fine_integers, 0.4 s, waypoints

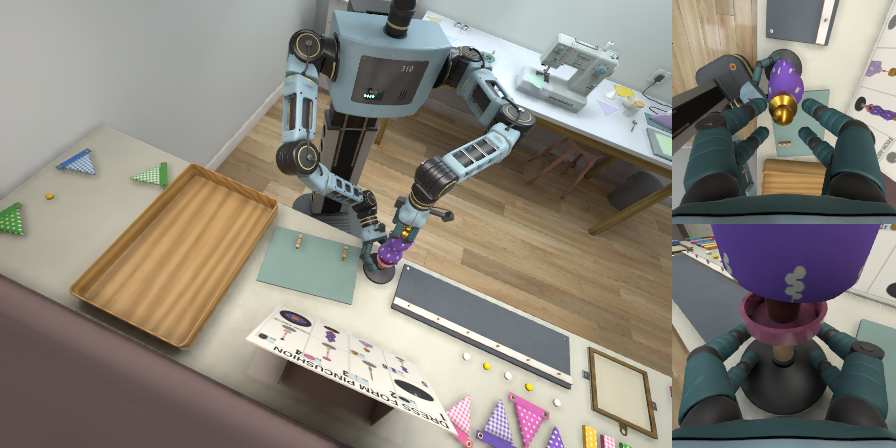R 513 11 41, 92 21 -34, 22 -98 0, 59, tips 19 -38 131, 19 38 131, -19 37 131, -19 -38 131. L 507 -5 267, 1 1 -100, 91 -42 0, 35, tips 18 26 131, 19 -25 131, -19 -25 131, -19 25 131. Base. Camera 865 -350 937, -49 21 -85, 14 98 16
51344,1097,4118,-24584,-2727,-17243,5919,1856,-3776,13120,1857,3763,13105,-1857,3712,13122,-1857,-3798,13119,50720,-458,26653,-26448,-16924,-132,3521,1822,2602,13119,1857,-2540,13085,-1857,-2529,13126,-1857,2512,13100,0,0,0

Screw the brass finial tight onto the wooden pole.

51310,958,3239,-24714,-2725,-16991,5926,1856,-3790,13122,1857,3788,13106,-1857,2933,13072,-1857,-2799,13110,52776,-272,26535,-14127,-28049,-108,3496,1822,2617,13116,1857,-2415,13077,-1857,-2563,13132,-1857,2575,13076,26,63,-1
